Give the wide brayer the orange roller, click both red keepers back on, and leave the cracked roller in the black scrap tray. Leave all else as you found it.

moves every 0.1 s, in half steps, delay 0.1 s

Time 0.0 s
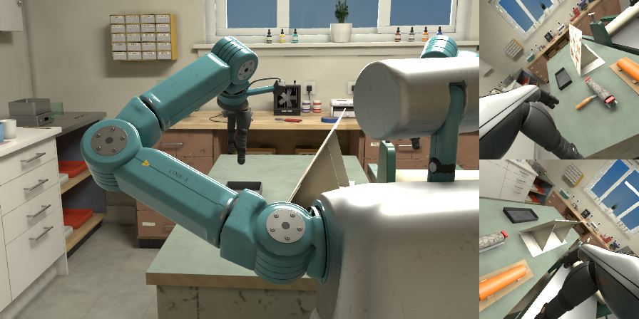C513 R597561551500600500491500600096t515488623i521606624m504606625e661543502 L499560517500600500509500400096t515512623i521394624m504394625e450547455

hold
B500502499
B500506498
B500511495
B501517493
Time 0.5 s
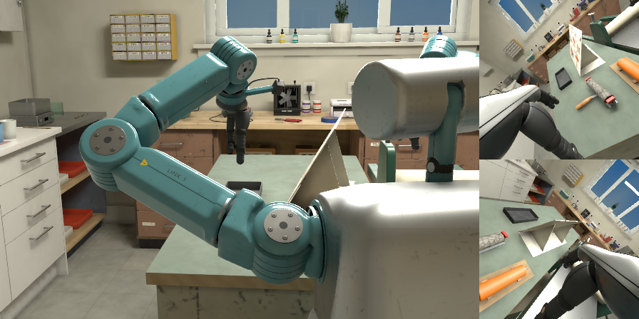C513 R596561551500600500492500600096t515488623i521606624m504606625e661543502 L498560517500600500509500400096t515512623i521394624m504394625e449547455

B501522490
B501528488
B501533486
B501538484
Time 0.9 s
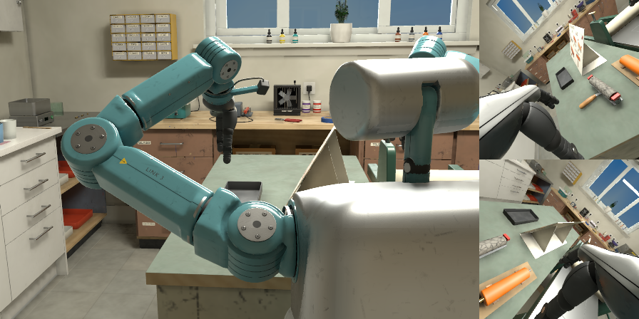C513 R591561550500600500494500600096t515488623i521606624m504606625e654543499 L492560519500600500506500400096t515512623i521394624m504394625e441547458

B501542482
B502547480
B502551478
B502555476
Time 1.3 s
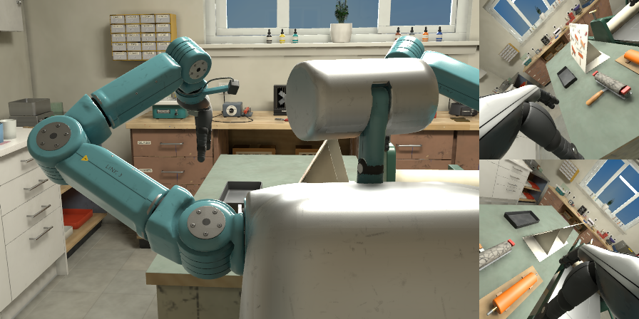C513 R580561548500600500500500600096t515488623i521606624m504606625e640543494 L480560523500600500500500400096t515512623i521394624m504394625e425547465

B502558475
B503561474
B503564473
B503567471
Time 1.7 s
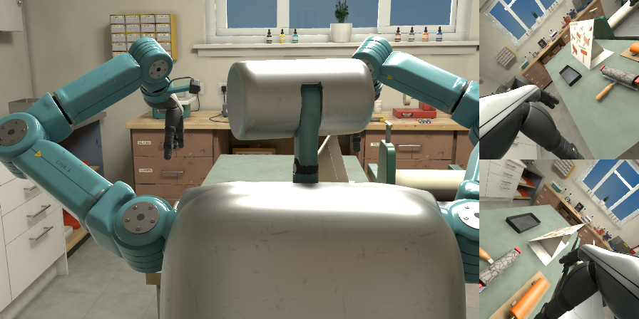C513 R563561546500600500509500600096t515488623i521606624m504606625e621543488 L461560530500600500492500400096t515512623i521394624m504394625e404547476

B503569470
B503570470
B503571470
B503571469
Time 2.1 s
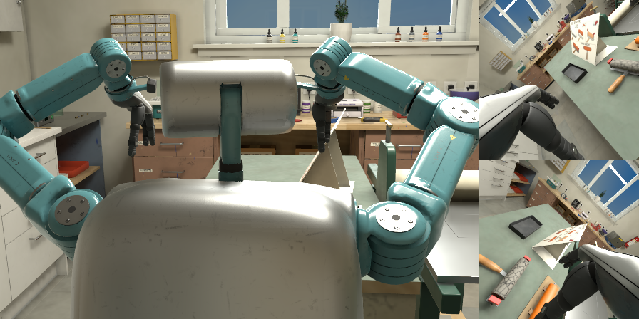C513 R545561546500600500518500598096t515488623i521606624m504606625e597543483 L441560540500600500482500402096t515512623i521394624m504394625e380547490

B504572469
B504572469
B503571469
B503570470
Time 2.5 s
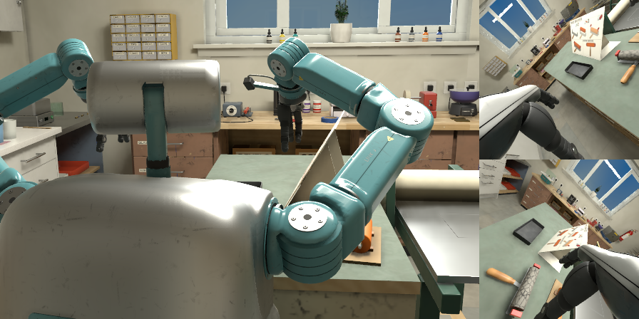C513 R526561548500600500527500596096t515488623i521606624m504606625e572543480 L423560552500600500473500404096t515512623i521394624m504394625e357547508

B503569471
B503567471
B503564472
B503561474
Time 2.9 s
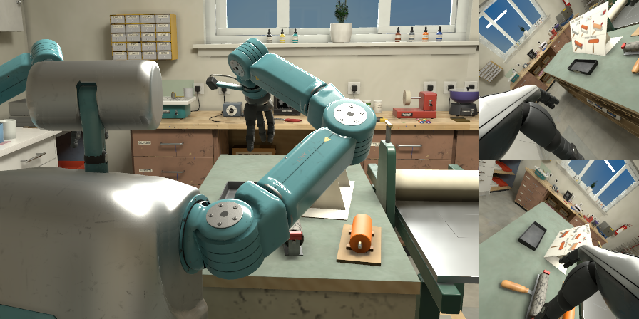C513 R508561551500600500536500593096t515488623i521606624m504606625e548543479 L406560564500600500464500407096t515512623i521394624m504394625e336547527

B502558475
B502555476
B502552478
B502548480
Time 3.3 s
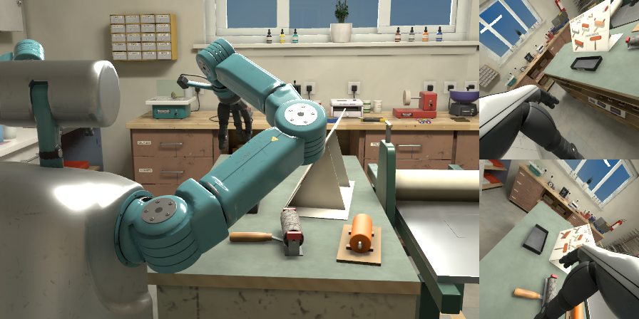C513 R494561555500600500543500590096t515488623i521606624m504606625e527543480 L393560576500600500457500410096t515512623i521394624m504394625e320547545

B502543481
B501538483
B501533486
B501528488
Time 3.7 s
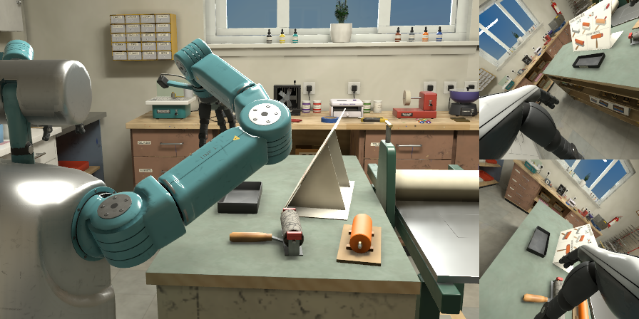C513 R484561559500600500548500588096t515488623i521606624m504606625e512543482 L384560585500600500452500412096t515512623i521394624m504394625e309547559

B501523490
B500518492
B500512495
B500507497
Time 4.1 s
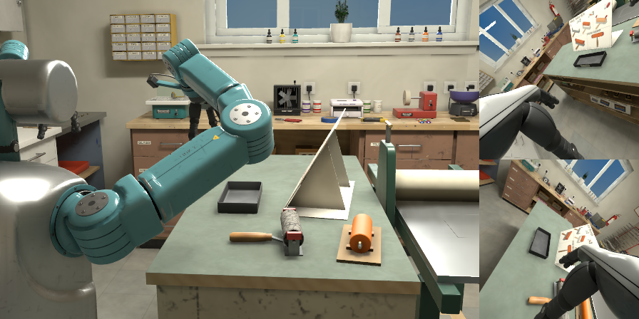C513 R479561561500600500550500586096t515488623i521606624m504606625e504543484 L379560590500600500450500414096t515512623i521394624m504394625e303547567

B501503498
B503505493
B506512484
B510520474
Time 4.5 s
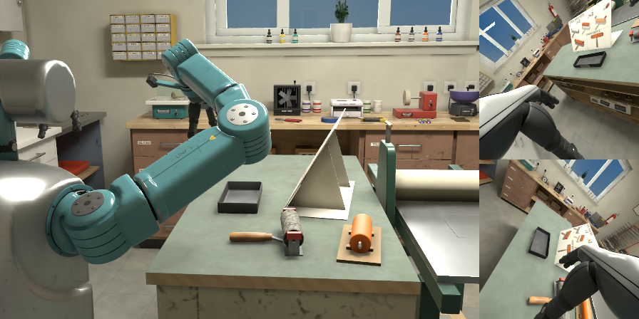C513 R479561561500600500552500585096t515488623i521606624m504606625e502543484 L380560592500600500448500414096t515512623i521394624m504394625e303547570

B514527465
B518532458
B521537450
B524542443
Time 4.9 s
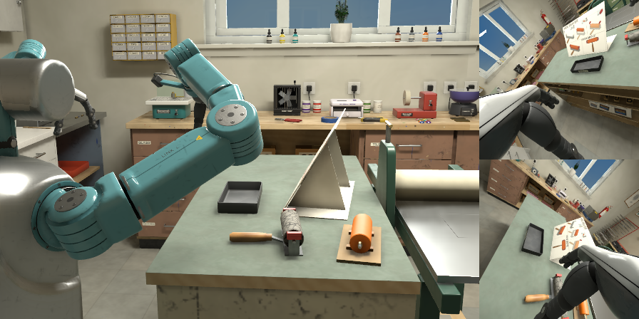C513 R483561561500600500561500579096t515488623i521606624m504606625e498543482 L389560603500600500439500421096t515512623i521394624m504394625e309547588

B527547437
B529550433
B531553428
B533555424
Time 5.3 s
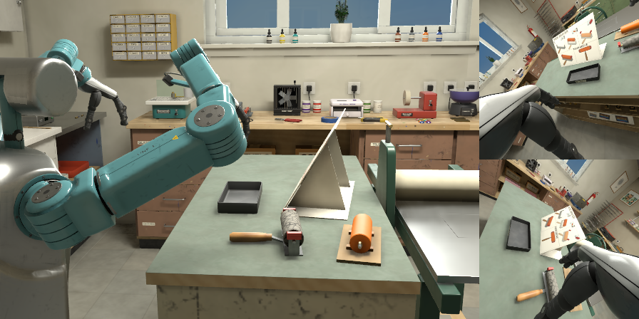C513 R491561560500600500576500565096t515488623i521606624m504606625e490543480 L406560621500600500424500435096t515512623i521394624m504394625e324547620

B534557422
B535557421
B535558421
B534557422
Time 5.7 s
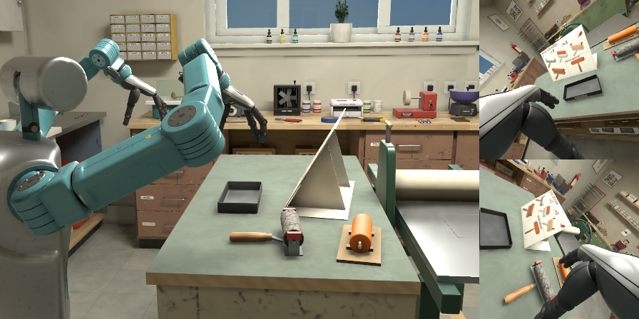C513 R500561557500600500589500545096t515488623i521606624m504606625e479543479 L432560636500600500411500455096t515512623i521394624m504394625e352547655

B533556423
B532554426
B530551430
B528547435
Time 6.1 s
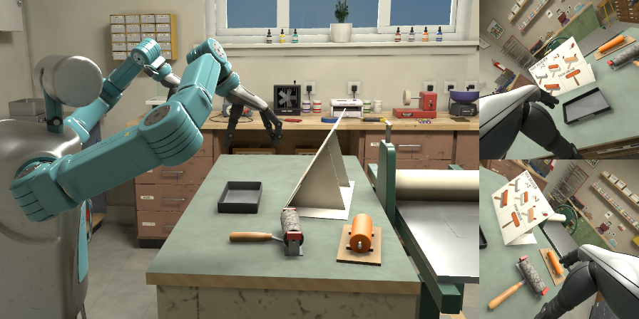C513 R507561552500600500597500523096t515488623i521606624m504606625e469543481 L460560644500600500403499477096t515512623i521394624m504394625e387547682

B525544441
B522539448
B519534455
B516528462
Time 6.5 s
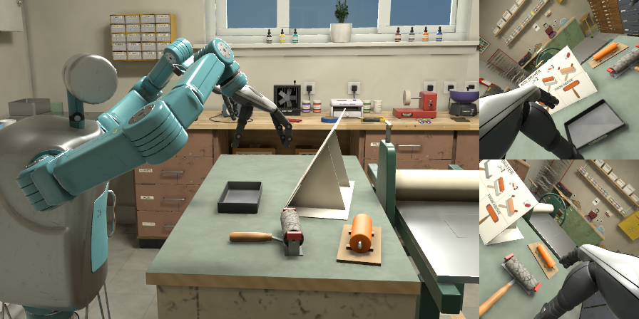C513 R512561547500600500600500505096t515488623i521606624m504606625e461543484 L482560646499600500400499495096t515512623i521394624m504394625e418547697

B512522470
B508515479
B504509488
hold
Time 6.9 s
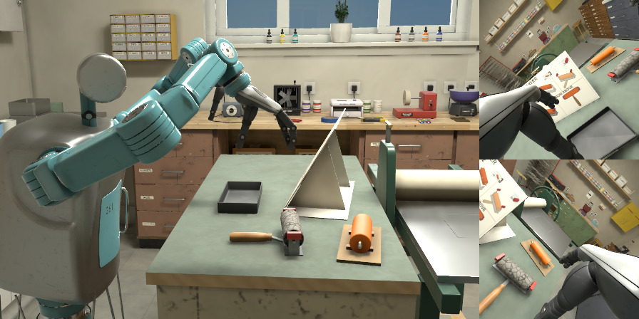C513 R514561544500600500600500497096t515488623i521606624m504606625e458543486 L492560646499600500400499503096t515512623i521394624m504394625e435547702

hold
hold
hold
hold
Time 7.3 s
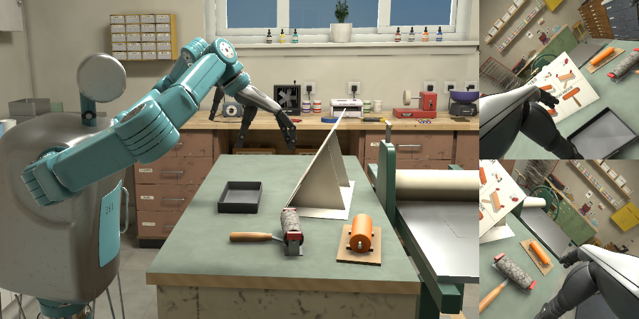C513 R514561544500600500600500497096t515488623i521606624m504606625e458543486 L492560646500600500400500503096t515512623i521394624m504394625e436547702

hold
Ri498500500m500487500
Ri496500500m500461491
Ri495500500m501443468
Rm502453453
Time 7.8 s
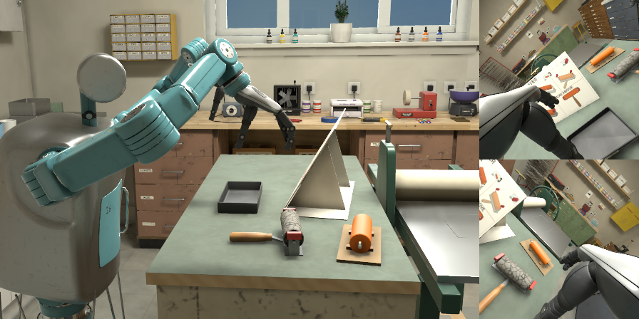C513 R514561544500600500600500497095t515488623i519606624m504590625e458543486 L492560646500600500400500503096t515512623i521394624m504394625e436547702

Ri498500500m502476459
hold
hold
hold
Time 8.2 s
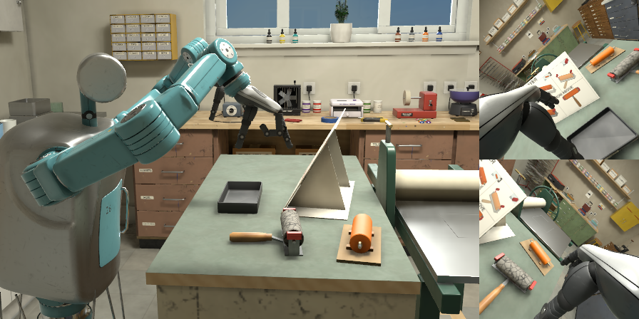C513 R514561544500600500600500497072t515488623i516605624m506544576e458543486 L492560646500600500400500503096t515512623i521394624m504394625e436547702

R507516514t500504501i499496501
R515536532t500510501i499490501
R523556549t500512501i500489501
R528566562t500513500i500487500
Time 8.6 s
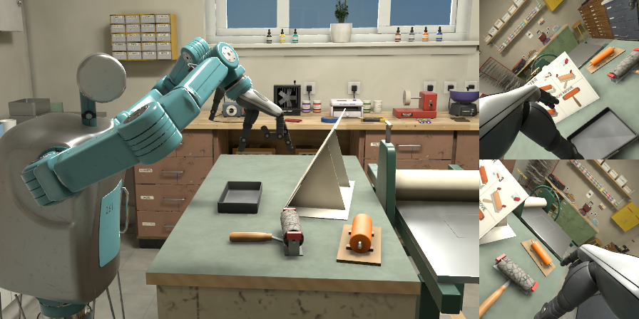C513 R515564547500600500600500497065t515492624i515600625m506543575e459544488 L492560646500600500400500503096t515512623i521394624m504394625e436547702

R530572566t500512500i500487500
R530574566i500494500
R529574567t500510500i500491500m500500499
R530574569t500503500i500497500m500501500
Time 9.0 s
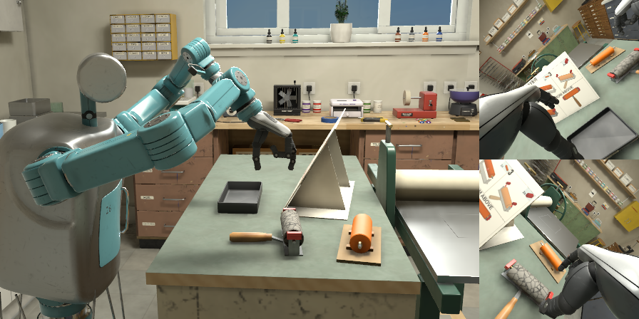C513 R521577559500600500600500497044t515506624i515586625m506543575e466550498 L492560646500600500400500503096t515512623i521394624m504394625e436547702

R530574569t500505500i500494500m500500499
R530572566501498498500t500514499i501486499m500500497
R527568560t500501500i500497500m500499500
R524560552t500497500i500504500m500500501
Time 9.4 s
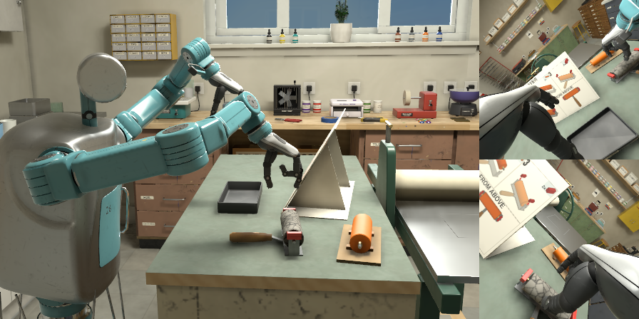C513 R528595575499600500600501497031t515515624i515577625m506544573e471557511 L492560646500600500400500503096t515512623i521394624m504394625e436547702

R520544541
R513530527
R505516515
hold
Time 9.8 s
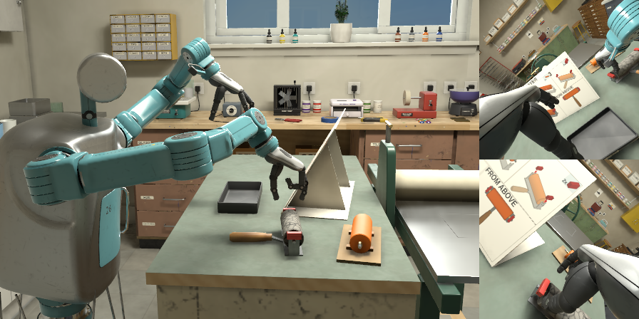C513 R532605585500600500600500497035t515512624i515581625m506544574e473562520 L492560646500600500400500503096t515512623i521394624m504394625e436547702

hold
hold
R501514498t500506500i500495500
R500528497500498500500
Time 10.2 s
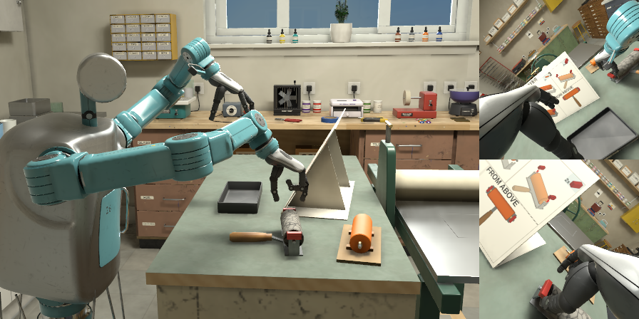C513 R532606585500600500600500497036t515512624i515581625m506544574e473562521 L492560646500600500400500503096t515512623i521394624m504394625e436547702

R500534497i500495500
R500530500t500504500i500495500
R500520500t500504500i500495500
R500512500i500496500
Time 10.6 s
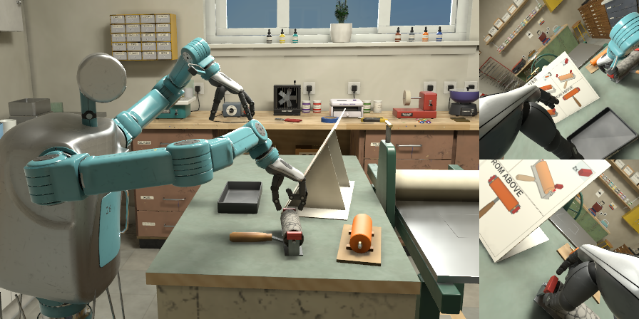C513 R532612585500600500600500498026t516518624i515575625m506544574e473566520 L492560646500600500400500503096t515512623i521394624m504394625e436547702

Rt500504500i500496500
Rt500504500i500496500
Rt500504500i500496500
Rt500501500i500496500
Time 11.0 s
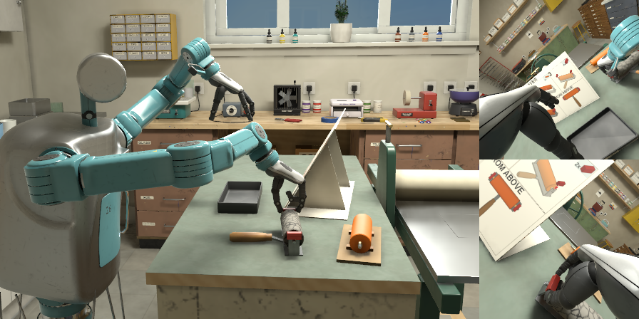C513 R532613585500600500600500498020t516522624i515570625m506544574e473566520 L492560646500600500400500503096t515512623i521394624m504394625e436547702

Ri500499500
Rt500506499i501495499m500500499
R500498500t500511498i501490498m500500497
R500490500t500514497i501488497
R500482500m500500497
R500468500t501514497i501487497m500500497
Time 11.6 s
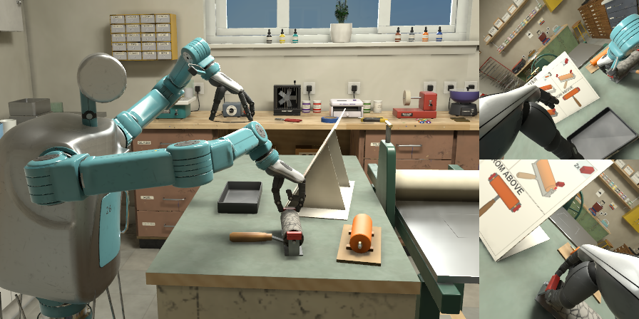C513 R533613585500600500600500498017t515524624i515568625m506544571e473566520 L493560646500600500400500503096t515512623i521394624m504394625e436547702

R499462502m500500497
R499476502m500500497
hold
Rm500500497
